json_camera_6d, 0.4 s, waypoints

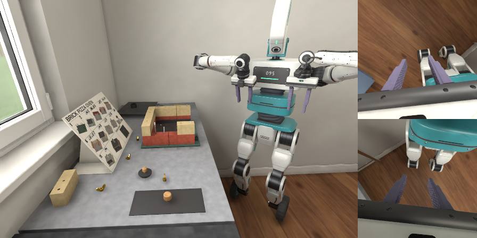R 400 -111 1173, 25 76 60, 77 22 -60, 59. L 616 -53 1010, 4 93 37, -77 -21 60, 59. Base. Camera 521, -3 -93 -37
{"right": {"position": [0.400, -0.111, 1.173], "rotation": [0.586, -0.608, 0.535, 0.772, 0.217, -0.598], "gripper": 0.059}, "left": {"position": [0.616, -0.053, 1.010], "rotation": [-0.632, 0.312, -0.709, -0.774, -0.208, 0.598], "gripper": 0.059}, "base": [0.000, 0.000, 0.000]}

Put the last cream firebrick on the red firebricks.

{"right": {"position": [0.399, -0.110, 1.172], "rotation": [0.585, -0.611, 0.534, 0.771, 0.215, -0.599], "gripper": 0.059}, "left": {"position": [0.614, -0.052, 1.009], "rotation": [-0.632, 0.314, -0.709, -0.774, -0.209, 0.598], "gripper": 0.059}, "base": [0.038, 0.001, 0.030]}
